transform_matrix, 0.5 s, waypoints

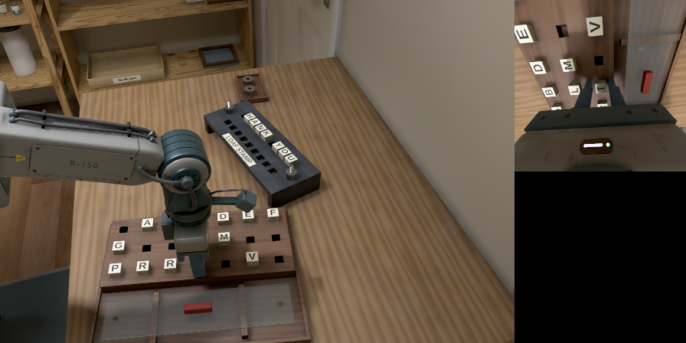R 491 -394 42, 0 0 -100, -22 -97 0, 30. Camera 448 -896 697, 21 70 -68, 95 -31 -2
matrix: 0.975 -0.223 -0.003 0.491 -0.223 -0.975 0.000 -0.394 -0.003 0.000 -1.000 0.042; gripper: 0.030

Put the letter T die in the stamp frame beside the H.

matrix: 0.975 -0.223 -0.003 0.491 -0.223 -0.975 0.000 -0.394 -0.003 0.001 -1.000 0.046; gripper: 0.012
